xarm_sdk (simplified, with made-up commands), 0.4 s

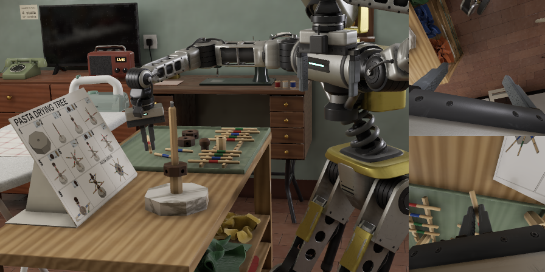R 483 -337 880, -10 -4 -99, 96 -25 -9, 9. L 300 345 1135, 0 0 -100, -42 91 0, 110. Base. Camera 1076 1549 1391, -37 -90 -24, -92 39 -4
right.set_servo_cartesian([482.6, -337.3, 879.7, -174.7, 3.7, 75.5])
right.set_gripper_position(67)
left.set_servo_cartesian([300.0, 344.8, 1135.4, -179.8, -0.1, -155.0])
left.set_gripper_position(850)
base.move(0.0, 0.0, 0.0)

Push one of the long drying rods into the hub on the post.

right.set_servo_cartesian([512.5, -219.7, 891.9, -169.9, 2.8, 90.8])
right.set_gripper_position(2)
left.set_servo_cartesian([300.0, 344.8, 1135.3, -179.8, -0.1, -155.0])
